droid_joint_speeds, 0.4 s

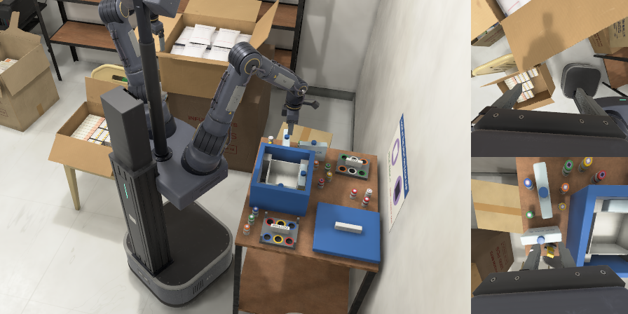R joints -28 26 -46 105 -2 51 38, 425 -303 172, 0 -1 -100, -78 -62 0, 35. L joints 28 -2 -4 98 -18 74 -29, 311 456 292, 0 0 -100, 0 -100 0, 110. Torso joints 512. Base. Camera -754 -1111 1436, 51 48 -72, 71 -71 2

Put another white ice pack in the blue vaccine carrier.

[0.07, 0.20, 0.11, 0.00, 0.11, -0.17, 0.00, 0.68, 0.00, 0.00, 0.00, 0.00, 0.00, 0.00, 0.00, 0.00, 0.000, 0.000, 0.000, 0.000]
